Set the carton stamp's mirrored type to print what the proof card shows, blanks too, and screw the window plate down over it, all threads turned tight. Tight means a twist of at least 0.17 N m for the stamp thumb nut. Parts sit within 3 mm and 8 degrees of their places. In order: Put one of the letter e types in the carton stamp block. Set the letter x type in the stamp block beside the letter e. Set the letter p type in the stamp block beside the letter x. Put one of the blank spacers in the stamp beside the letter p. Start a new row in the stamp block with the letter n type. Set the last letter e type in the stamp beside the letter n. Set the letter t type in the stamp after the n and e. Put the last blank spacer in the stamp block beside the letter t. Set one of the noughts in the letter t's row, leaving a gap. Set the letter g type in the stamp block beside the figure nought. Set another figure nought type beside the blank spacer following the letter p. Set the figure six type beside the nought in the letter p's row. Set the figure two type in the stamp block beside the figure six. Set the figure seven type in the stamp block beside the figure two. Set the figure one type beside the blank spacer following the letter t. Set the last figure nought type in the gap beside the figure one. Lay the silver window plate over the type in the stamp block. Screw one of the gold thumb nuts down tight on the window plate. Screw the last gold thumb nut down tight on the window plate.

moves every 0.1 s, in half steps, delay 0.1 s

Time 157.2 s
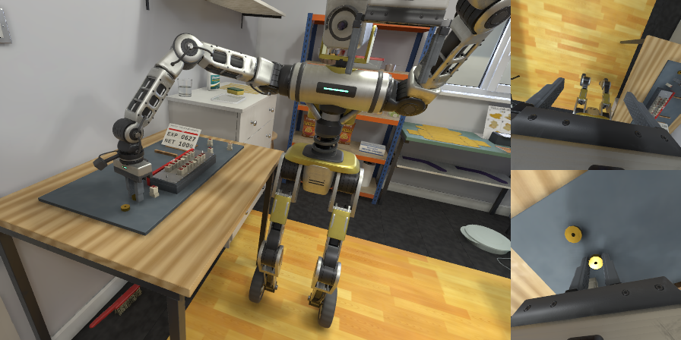C525 R415622426500600500413500550024e447515466 L555513373500600500405500531110e614475411

R507434510500492500500
R514424529500478500500
R523424552502462499500
R533436579502442499500
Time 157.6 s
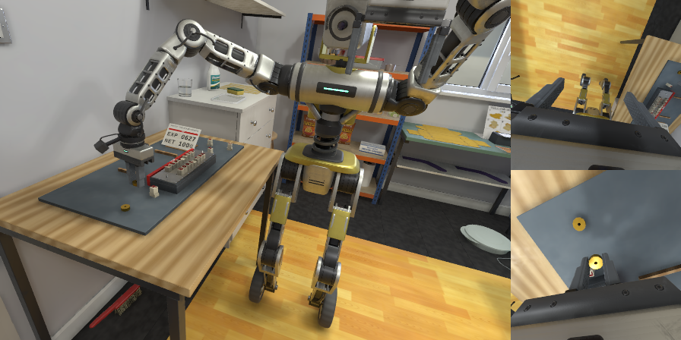C525 R416610428499600500411499545024e448504474 L555513373500600500405500531110e614475411

R544456598502426499500
R552480607502418499500e515460603
R552494612502416499500e524466590
R552500612502416499500e529468584
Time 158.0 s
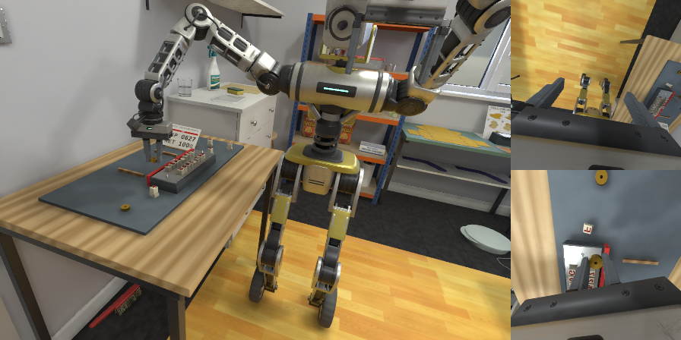C525 R426598449499600499400499492024e450493496 L555513373500600500405500531110e614475411

R551502613502414499500e535470578
R552500614503414501500
R552500614503414501500
R551500613502416499500
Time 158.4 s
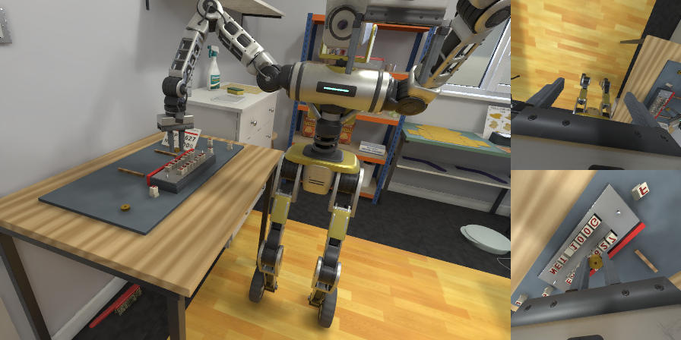C525 R437598473499600499425499434024e458486513 L555513373500600500405500531110e614475411

R550500611502418499500
R545502600502426499500
R536506584502436499500
R525510560503454501500
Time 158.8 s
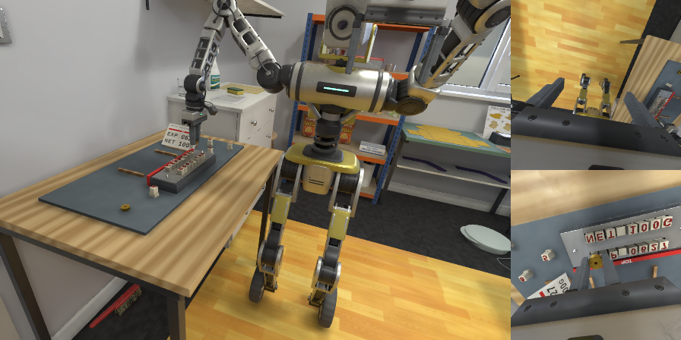C525 R448598497500600499477499403024e470482528 L555513373500600500405500531110e614475411

R515512538503472501500
R507508517502488499500
hold
R498500501500500500500
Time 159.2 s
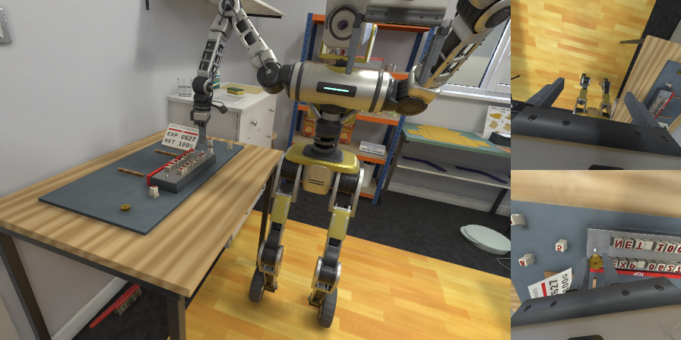C525 R452600506500600500501500400024e473481532 L555513373500600500405500531110e614475411

hold
R500500500
hold
R501504502
R503510501
R502512499
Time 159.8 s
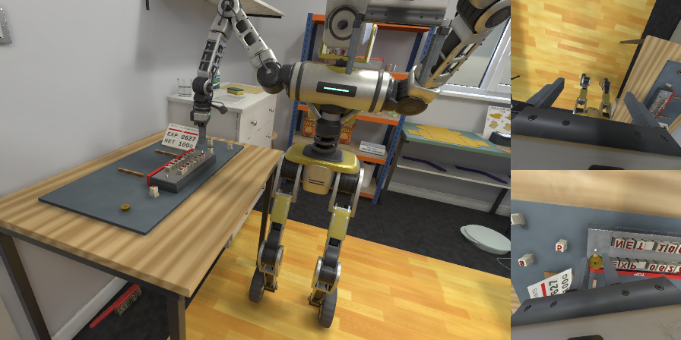C525 R452601506500600500501500400024e473482532 L555513373500600500405500531110e614475411

R502510499
R503510501
R503512501
R502512499
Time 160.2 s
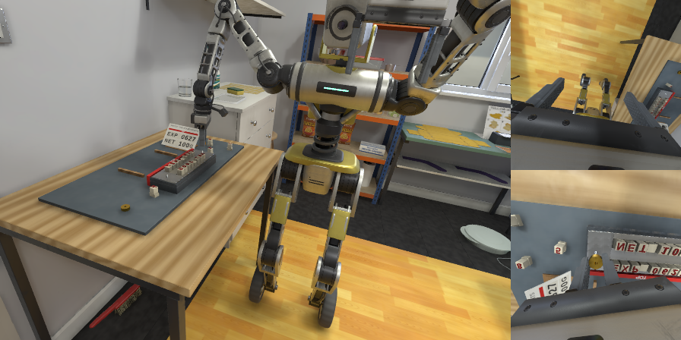C525 R453603506500600500501500400024e471483530 L555513373500600500405500531110e614475411

R500510500
R498510501
R500510500
R500512500
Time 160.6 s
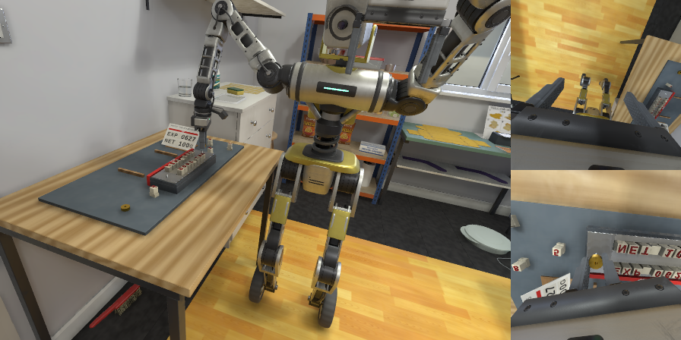C525 R453606506500600500501500400024e468484529 L555513373500600500405500531110e614475411

R500512500
R500510500
R500510500
R500512500
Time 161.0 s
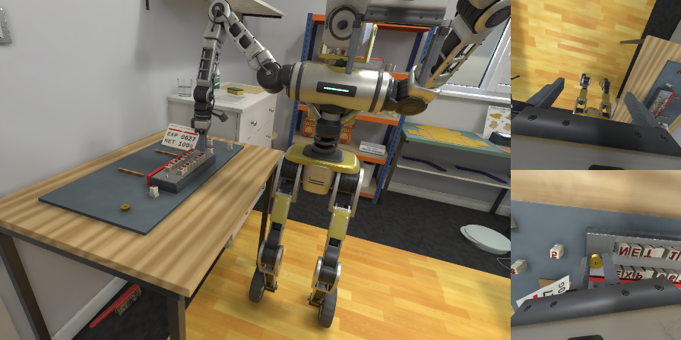C525 R453608506500600500501500400024e466486528 L555513373500600500405500531110e614475411

R500512500
R500512500
R500500500
hold
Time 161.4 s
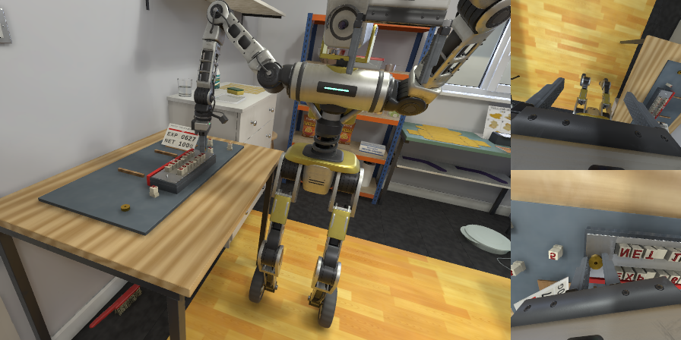C525 R453610506500600500501500400023e464487528 L555513373500600500405500531110e614475411

hold
R500500500
hold
hold
R500498500
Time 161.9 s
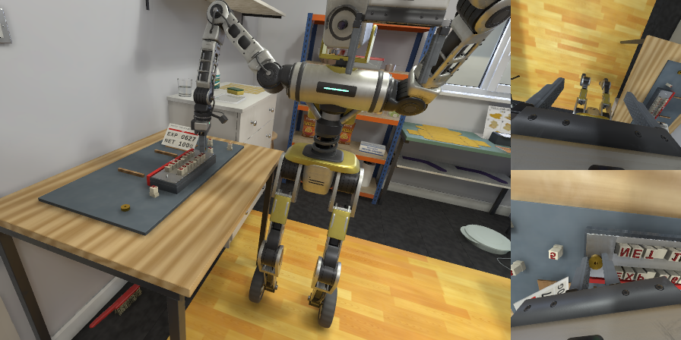C525 R453609506500600500501500400023e464487528 L555513373500600500405500531110e614475411

R500490500
R500480500
R500468500
R500462500
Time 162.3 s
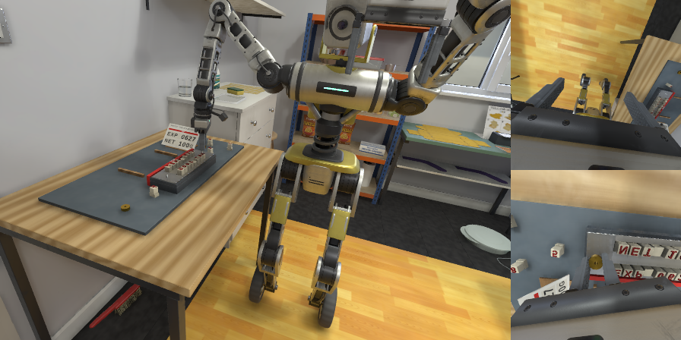C525 R453606506500600500501500400023e466485528 L555513373500600500405500531110e614475411

R500468500
R502480499
hold
R500498500
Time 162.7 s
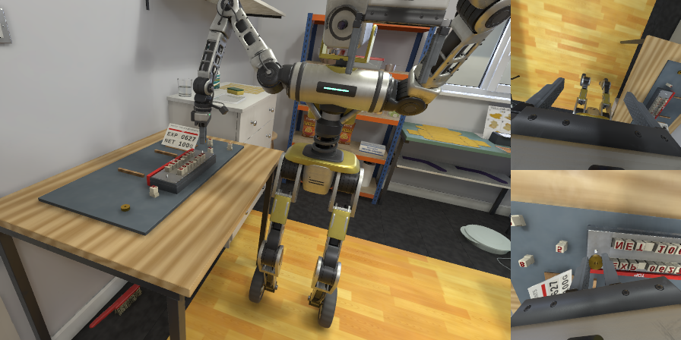C525 R453600506500600500501500400023e473481531 L555513373500600500405500531110e614475411

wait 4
R498500501
hold
hold
hold
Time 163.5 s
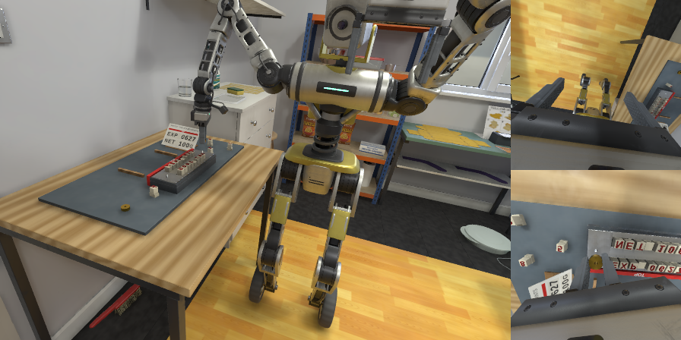C525 R453600506500600500501500400023e473481531 L555513373500600500405500531110e614475411

R501500502501500494500
R501502502501500483500
R500504500500500478500
R502508499
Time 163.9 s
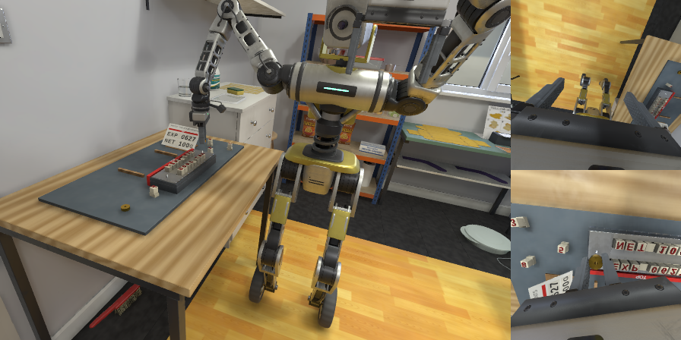C525 R453601506508600500501500400023e473483533 L555513373500600500405500531110e614475411

R502510499
R500510500500500500500
R498510501
R500512500
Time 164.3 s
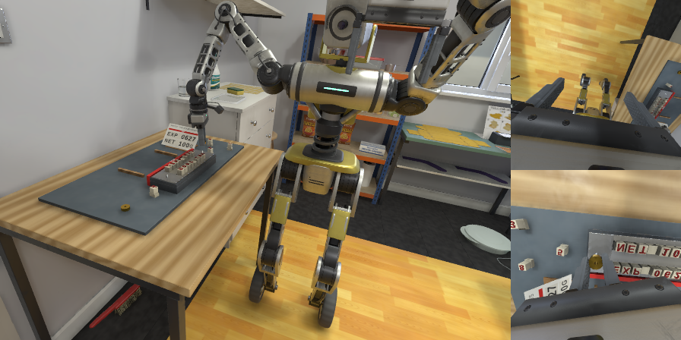C525 R453603506511599500501500400023e470486534 L555513373500600500405500531110e614475411

R501512502
R500510500
R500510500
R500512500
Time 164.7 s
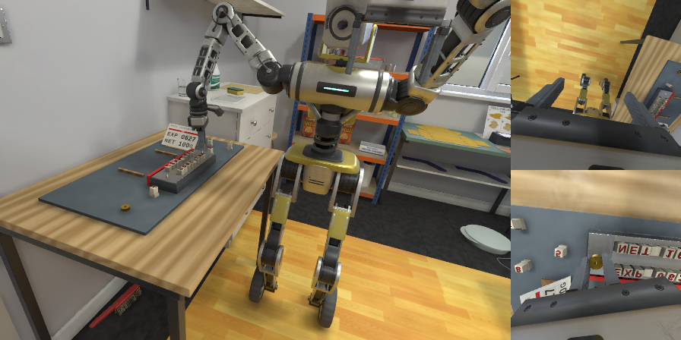C525 R453605506511599500501500400023e468487534 L555513373500600500405500531110e614475411

R500512500
R500510500
R500510500
R500510500
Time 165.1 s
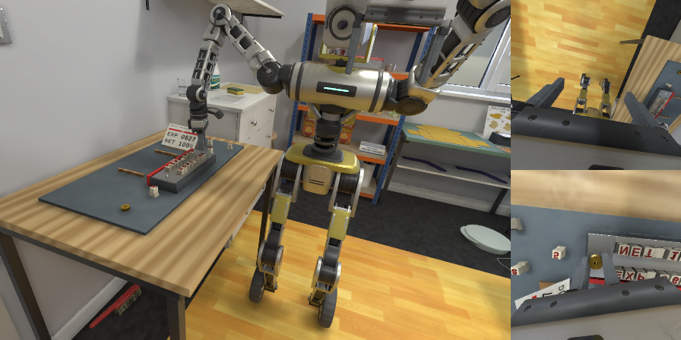C525 R453608506511599500501500400023e466489533 L555513373500600500405500531110e614475411

R500512500
R500512500
R500510500
R500500500
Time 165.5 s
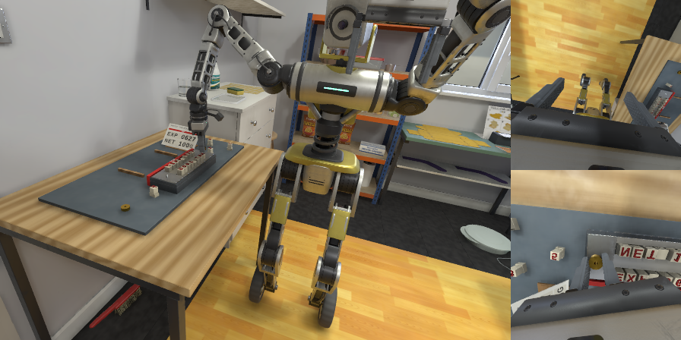C525 R453610506511599500501500400023e464490532 L555513373500600500405500531110e614475411

hold
hold
hold
hold
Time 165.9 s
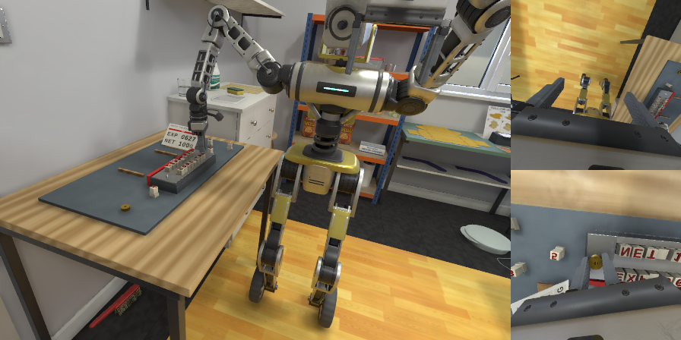C525 R453610506511599500501500400023e465490532 L555513373500600500405500531110e614475411

hold
R500492500
R500482500
R500470500
R500462500
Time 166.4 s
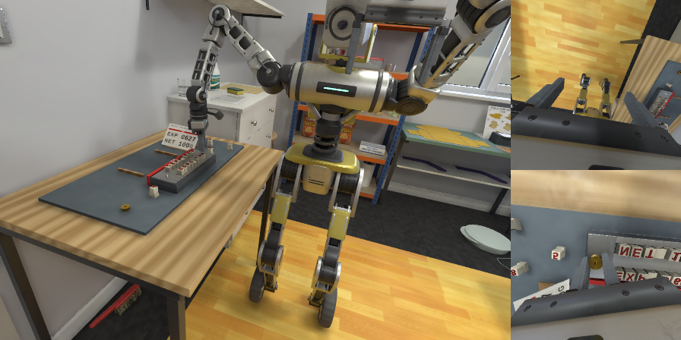C525 R453608506511599500501500400023e466489532 L555513373500600500405500531110e614475411

R500466500
R500480500
R500492500
hold
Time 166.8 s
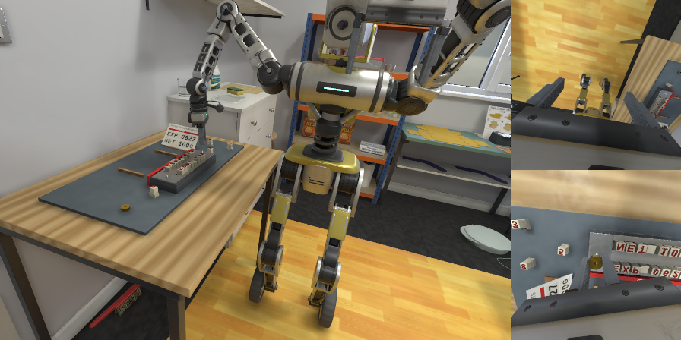C525 R453601506511599500501500400023e472485535 L555513373500600500405500531110e614475411

hold
hold
R498504501501500504500
R497510499501500509500
R497512499499500510500
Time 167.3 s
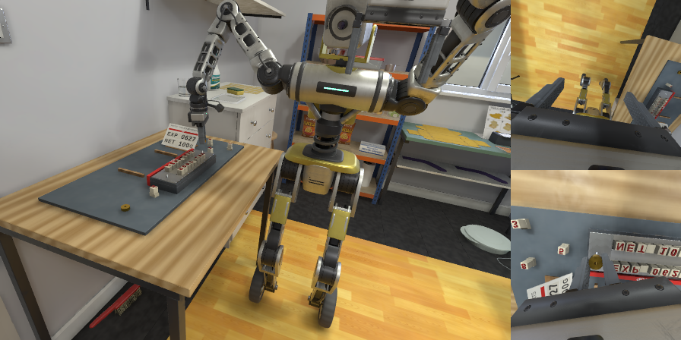C525 R453601506511599500501500400023e472485534 L555513373500600500405500531110e614475411

R497512499499500510500
R498510501501500512500
R500510500499500510500
R502510499
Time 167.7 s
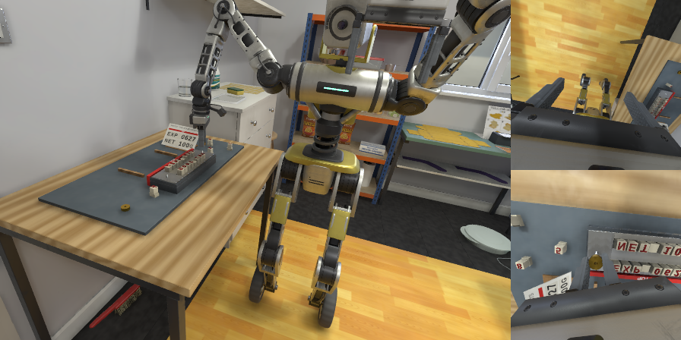C525 R452604506502600501501500400023e469483530 L555513373500600500405500531110e614475411

R502510499
R500512500
R500512500
R500510500
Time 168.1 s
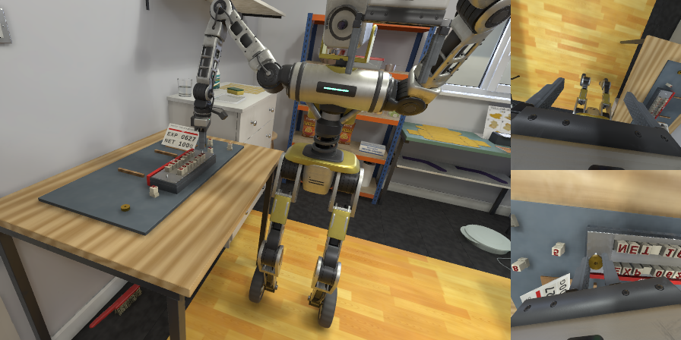C525 R452606506500600500501500400023e467484527 L555513373500600500405500531110e614475411

R500510500
R500512500
R500512500
R500510500
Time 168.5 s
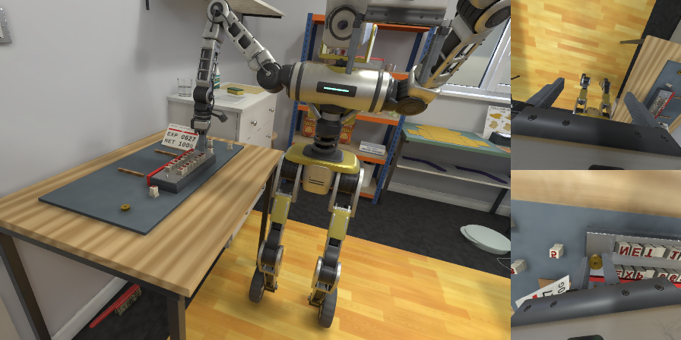C525 R452609506500600500501500400023e464486526 L555513373500600500405500531110e614475411

R500510500
R500512500
R500512500
hold
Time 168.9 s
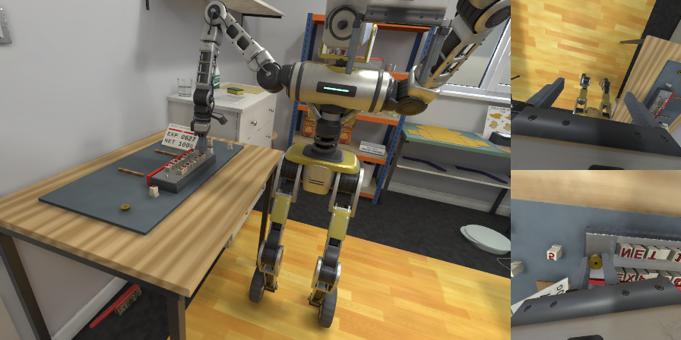C525 R452611506500600500501500400023e462488526 L555513373500600500405500531110e614475411

R500500500
hold
hold
hold
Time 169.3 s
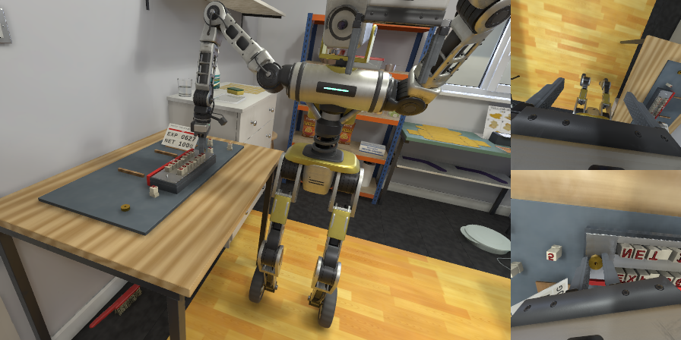C525 R452612506500600500501500400023e462488525 L555513373500600500405500531110e614475411

hold
hold
R500500500500522500507
R500500500500546500500
R500500500500572500500
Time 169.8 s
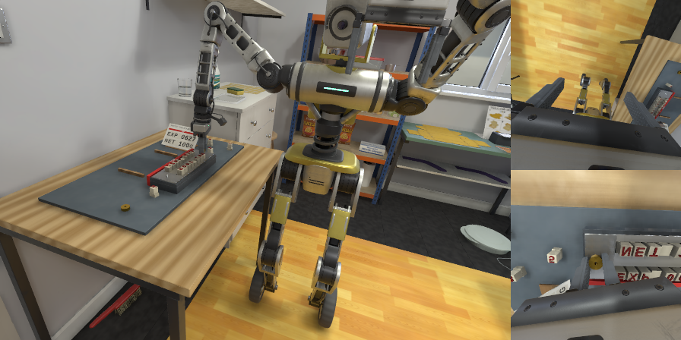C525 R452612506500600500494500400023e462488526 L555513373500600500405500531110e614475411

R500500500500592500500
R500500500500600500500e506508520
R500500500500602500500
R500500500500602500500
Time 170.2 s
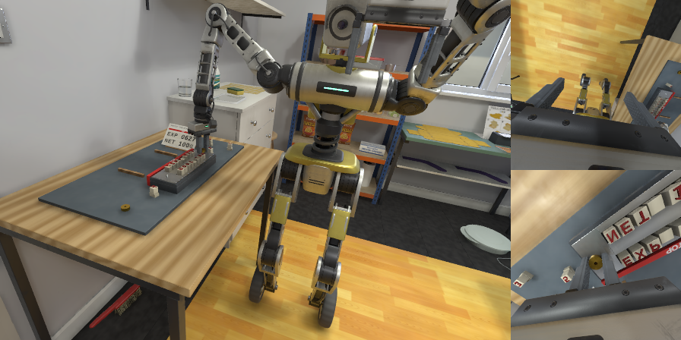C525 R452612506500600500429500430023e463489529 L555513373500600500405500531110e614475411

R500500500500602500500
R500500500500602500500
R500500500500602500500e508508519
R502500499500604500500
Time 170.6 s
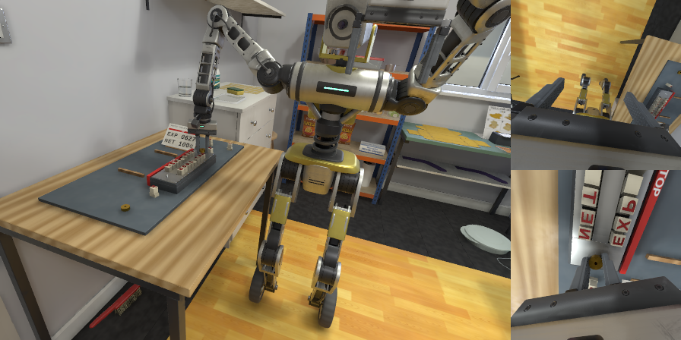C525 R452612506500600500400500500023e464490531 L555513373500600500405500531110e614475411

R502500499500604500500
R502500499500602500500
R502500499500602500500
R502500499500602500500e508510519
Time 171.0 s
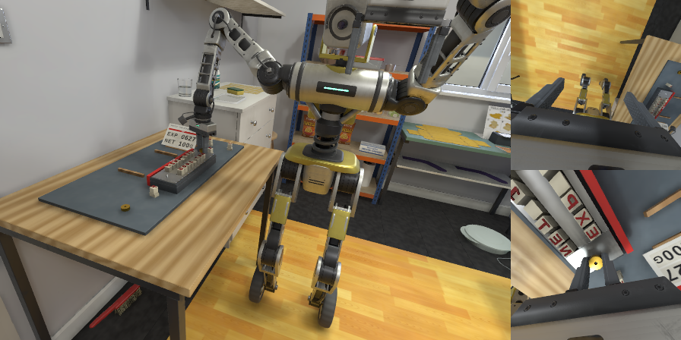C525 R452612506500600500429500571023e465492535 L555513373500600500405500531110e614475411

R502500499500602500500
R502500499499604498500
R502500499499604498500
R502500499500602500500
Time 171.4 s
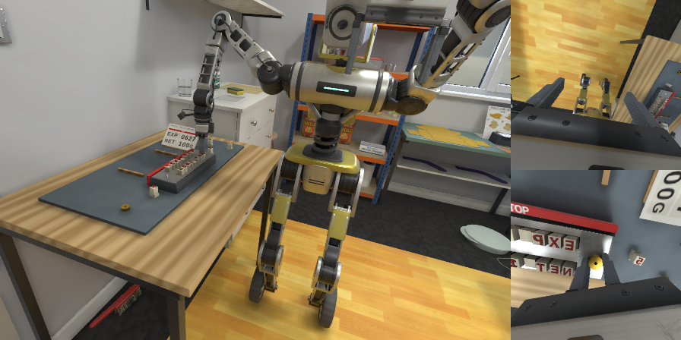C525 R452612506500600500499500600023e467494538 L555513373500600500405500531110e614475411

R502500499500602500500
R502500499499602498500e509512518
R502500499499602498500
R502500499500604500500
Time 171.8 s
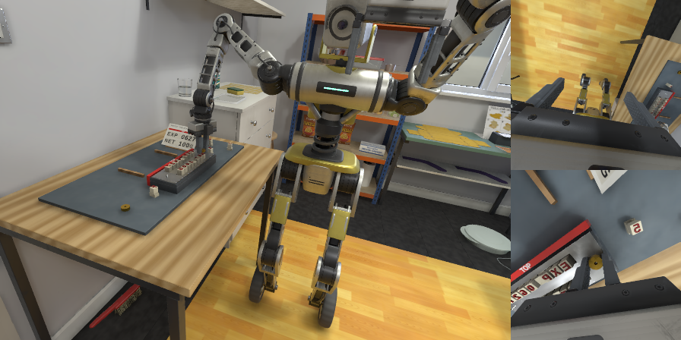C525 R452612506500600500569500572023e468496541 L555513373500600500405500531110e614475411

R502500499500600500500
R502500499500580500500
R501500497500554500510e505510511
R501500497500510500507
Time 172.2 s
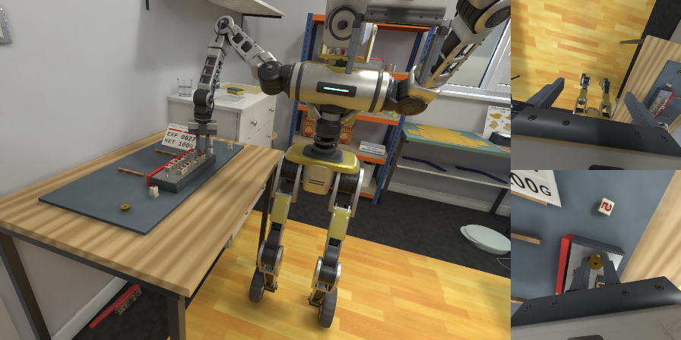C525 R452612506500600500598500519023e469497543 L555513373500600500405500531110e614475411

R500500500500466500500
R500500500499428498500
R500500500500404500500
R500500500500396500500
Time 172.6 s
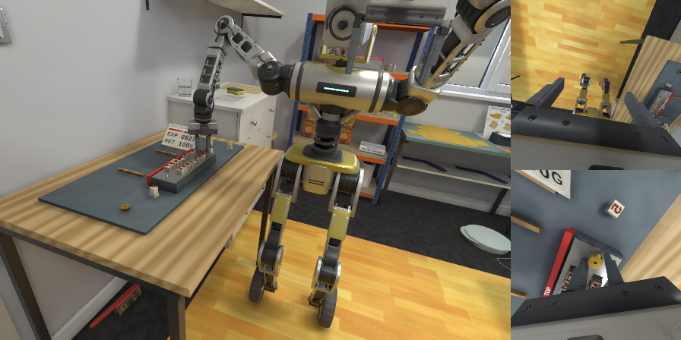C525 R452612506500600500589500546030e469497543 L555513373500600500405500531110e614475411

R500500500500394500500
R498500501500394500500e496492491
R500500500500394500500
R500500500500394500500
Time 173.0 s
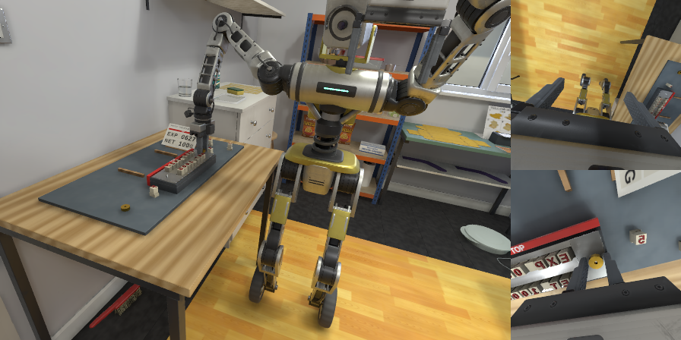C525 R452612506500600500529500596030e468495540 L555513373500600500405500531110e614475411

R500500500500394500500
R500500500500394500500
R500500500500394500500
R500500500500394500500e496494491
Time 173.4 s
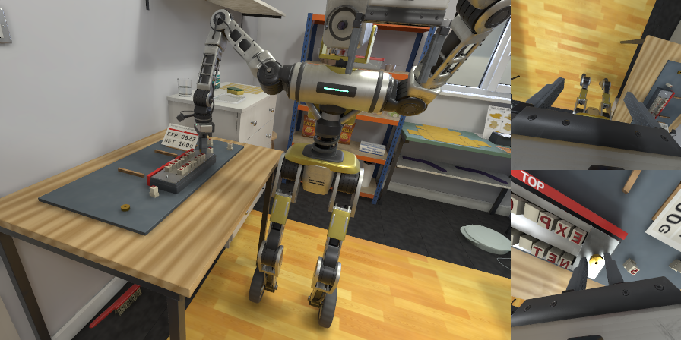C525 R452612506500600500451500587030e466493536 L555513373500600500405500531110e614475411

R500500500500394500500
R500500500500394500500
R500500500500392500500
R500500500500392500500
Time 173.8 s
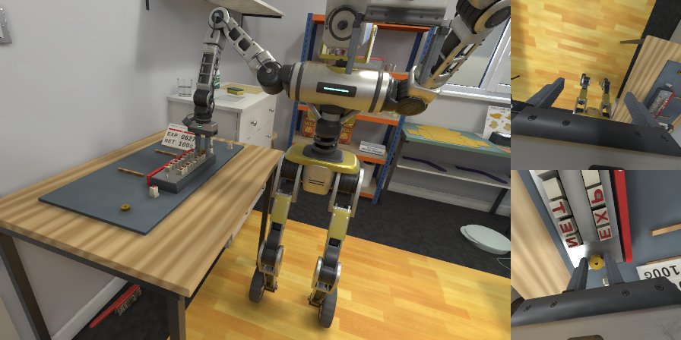C525 R452612506500600500403500525030e465491533 L555513373500600500405500531110e614475411

R500500500500394500500e495494489
R500500500500396500500
R500500500500398500500
R500500500500416500500
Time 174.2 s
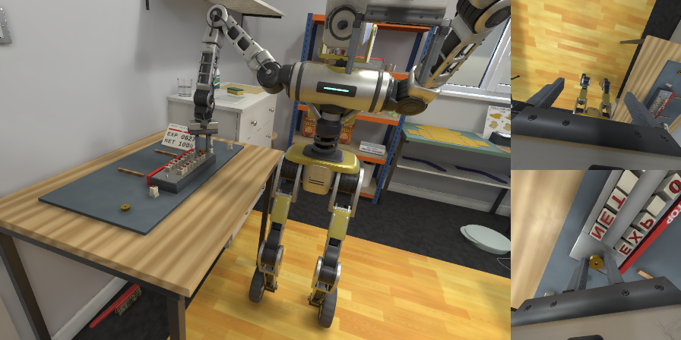C525 R452612506499600500415499448030e464490530 L555513373500600500405500531110e614475411

R500500500500444500490e498498497
R500500500500490500500
R500500500502536499500
R500500500502572499500
